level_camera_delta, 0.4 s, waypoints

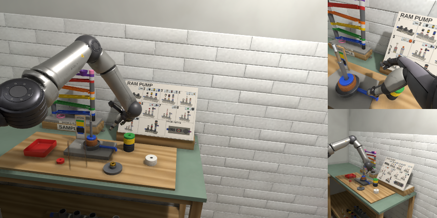R -200 446 944, -61 79 9, 15 0 99, 66, tips 13 0 105, 20 79 106, 6 79 105, -8 34 55. Base. Camera 611, 3 34 94, 100 -9 0

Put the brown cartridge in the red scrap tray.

R432530497499487494500t500500500i500500500m500500501r500501499 B500500500
